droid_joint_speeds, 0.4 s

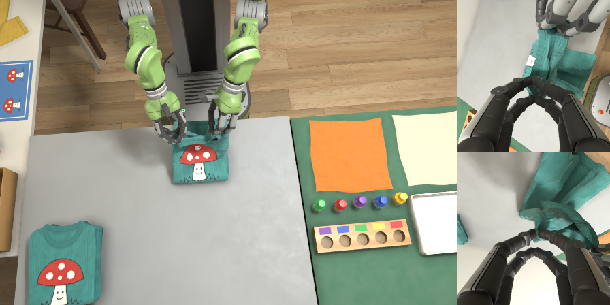R joints -9 -17 67 75 146 115 38, 568 -98 181, 50 16 -85, -39 92 -6, 0, tips 18 -1 147, 18 15 146, -18 6 147, -18 -4 147. L joints -13 -3 45 88 56 -125 76, 558 31 178, 42 -31 -85, -89 -29 -34, 0, tips 19 2 146, 18 -7 148, -18 -3 147, -18 9 146. Torso joints 695. Base. Camera 967 19 1179, -31 3 -95, 10 99 0

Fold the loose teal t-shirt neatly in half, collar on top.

[-0.01, -0.04, 0.02, 0.04, -0.01, 0.01, 0.00, 1.00, 0.000, 0.000, 0.000, 0.000, 0.000, 0.000, 0.000, 0.000, 0.000, 0.000, 0.000, 0.000, -0.01, -0.03, 0.02, 0.03, 0.01, -0.02, 0.02, 1.00, 0.000, 0.000, 0.000, 0.000, 0.000, 0.000, 0.000, 0.000, 0.000, 0.000, 0.000, 0.000, 0.000, -0.020, 0.000, 0.001]
